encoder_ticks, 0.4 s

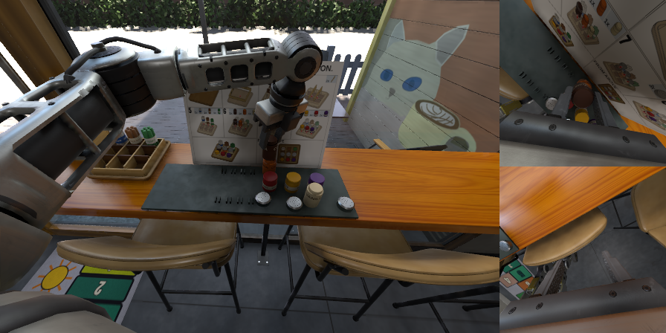R joints 128 70 -117 93 -78 98 20, 422 -416 184, 0 0 -100, 0 -100 0, 70. L joints 96 19 -89 83 81 -100 114, 514 89 134, 17 20 -97, 78 -62 1, 38. Torso joints 482. Base. Head 17 43. Camera 119 24 410, 70 22 -68, 29 -96 0
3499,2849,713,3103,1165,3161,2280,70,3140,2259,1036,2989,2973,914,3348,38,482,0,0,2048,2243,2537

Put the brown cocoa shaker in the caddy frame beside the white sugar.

3497,2851,711,3107,1163,3158,2281,70,3138,2499,1039,3195,2975,907,3334,0,484,0,0,2048,2241,2537
